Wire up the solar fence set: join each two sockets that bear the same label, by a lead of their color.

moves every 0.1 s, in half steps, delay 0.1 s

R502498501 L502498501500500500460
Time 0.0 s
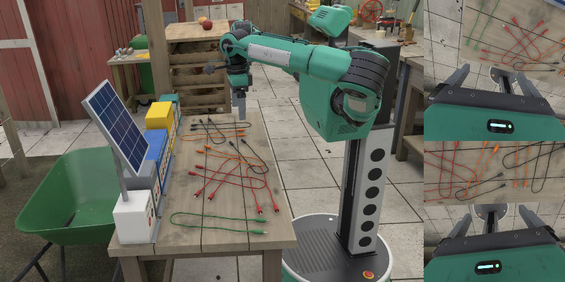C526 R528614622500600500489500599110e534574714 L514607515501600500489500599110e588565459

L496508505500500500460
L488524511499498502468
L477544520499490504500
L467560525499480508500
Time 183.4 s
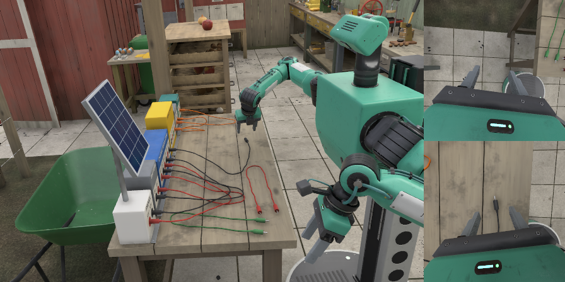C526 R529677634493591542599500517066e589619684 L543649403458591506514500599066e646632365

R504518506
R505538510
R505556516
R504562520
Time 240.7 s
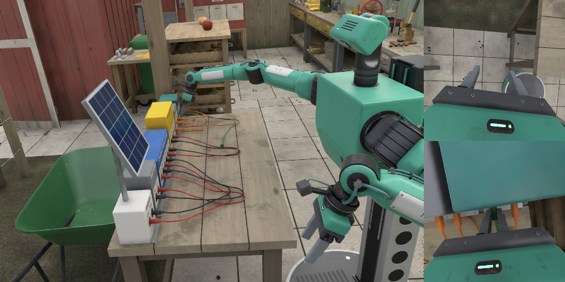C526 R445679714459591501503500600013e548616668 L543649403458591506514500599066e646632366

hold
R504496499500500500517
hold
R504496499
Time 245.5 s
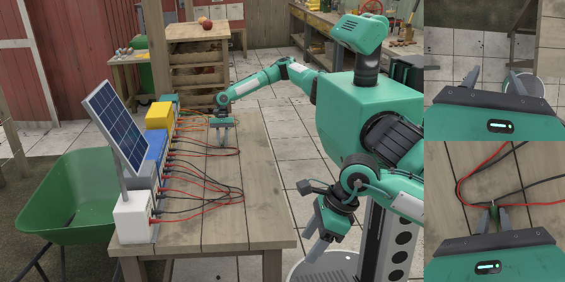C526 R499692630495591458401500512024e586619684 L543649403458591506514500599066e646632366

hold
hold
hold
R502494501
R502478501
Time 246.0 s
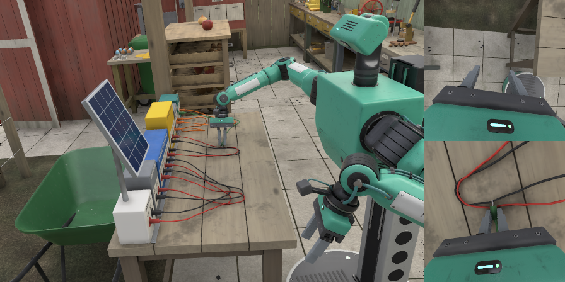C526 R499692630494591458401500512014e587619684 L543649403458591506514500599066e646632366

R502460501500502500500
R500448500500512500500
R497444501500522500500
R493448502500530500500
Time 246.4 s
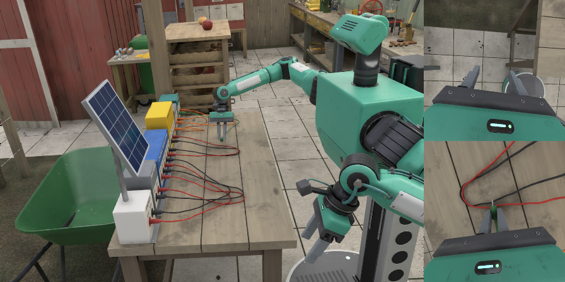C526 R499683630492591458402500518014e589619684 L543649403458591506514500599066e646632366

R487456506500536500500
R482464509500538500500
R477468511500536500500
R472474516500536500500
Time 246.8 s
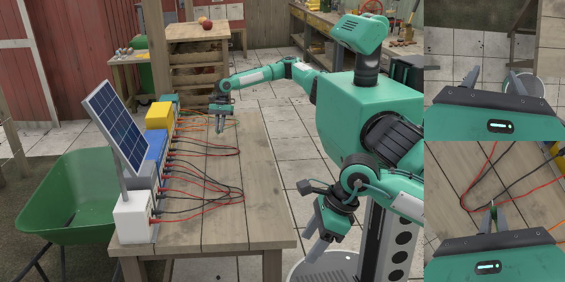C526 R496675631483591461408500540014e592619685 L543649403458591506514500599066e646632366

R467480518500536500500
R466486520500538500500
R466492520499538502500
R466496520501536503500
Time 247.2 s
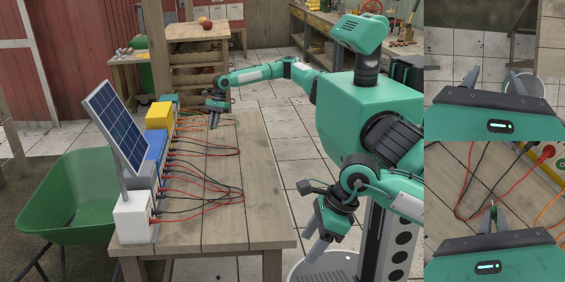C526 R488671636473591468425500566014e591618684 L543649403458591506514500599066e646632366

R465498522502536501500
R463500522500538500500
R464500520500538500500
R465502518500536500500
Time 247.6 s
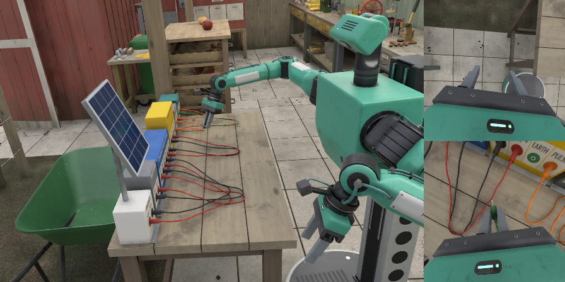C526 R480671640465591477445500584014e588618684 L543649403458591506514500599066e646632366

R465504518499536502500
R465506518501538503500
R465508516502538501500e469490492
R467510512500536500500e463488490 Le503494499
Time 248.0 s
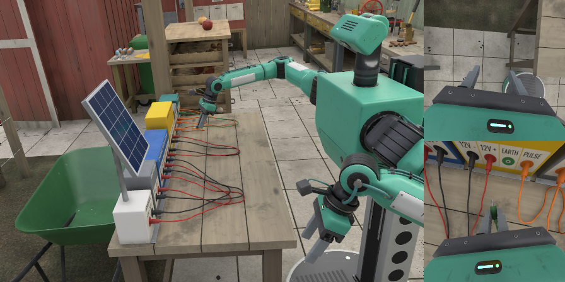C526 R472673644459591488471500596014e582617683 L543649403458591506514500599066e646632366

R467514510500536500500
R464520507499534502500
R461524504500530500500
R456520505500518500500
